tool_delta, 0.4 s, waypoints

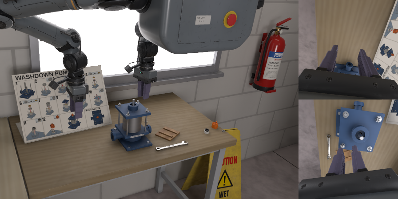R 22 556 1231, 0 100 0, -72 0 69, 21. L -238 582 1077, 0 100 0, -48 0 88, 50. Base. Camera 1570, 4 42 91, 100 -9 0

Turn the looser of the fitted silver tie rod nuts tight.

R495491510500499434500 L500500501
